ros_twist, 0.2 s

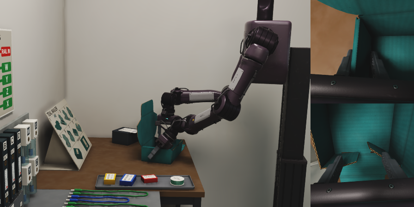R 503 -164 81, 1 0 -100, 100 -3 1, 73. L 547 41 29, 60 22 -77, -9 -94 -33, 31. Base. Camera 204 1823 589, 18 -97 -16, -98 -19 3

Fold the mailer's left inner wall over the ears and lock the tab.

right_twist: {linear: {x: 0.000, y: 0.000, z: 0.000}, angular: {x: 0.00, y: 0.00, z: 0.00}}
right_gripper: {position: 0.073}
left_twist: {linear: {x: 0.004, y: 0.003, z: 0.034}, angular: {x: 0.04, y: -0.18, z: -0.08}}
left_gripper: {position: 0.045}
cmd_vel: {linear: {x: 0.000, y: 0.000}, angular: {z: 0.00}}
